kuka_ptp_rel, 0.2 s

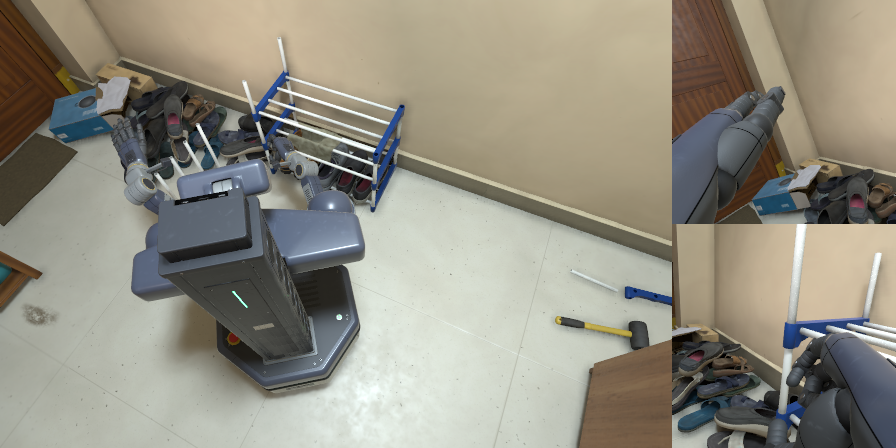R joints -9 15 1 90 38 -36 -3, 602 -29 370, 41 62 -67, 86 -4 50, 20, tips 17 22 107, 17 71 108, 6 44 74, -10 41 66, -22 39 60. L joints -4 37 36 125 11 -80 -7, 522 345 595, 73 -3 -68, -64 -38 -67, 29, tips 55 -104 74, 27 -143 97, 4 -153 102, -18 -145 97, -40 -123 85. Torso joints 20. Base. Camera -440 -174 1586, 48 -4 -88, -18 -98 -5

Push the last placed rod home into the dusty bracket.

R: PTP_REL {A1 3.88, A2 -0.53, A3 0.45, A4 3.71, A5 -1.91, A6 -7.25, A7 -5.98}
R: GRIP(20.1)
L: PTP_REL {A1 -9.38, A2 0.33, A3 -7.76, A4 1.17, A5 -20.27, A6 -1.52, A7 8.29}
L: GRIP(29.4)
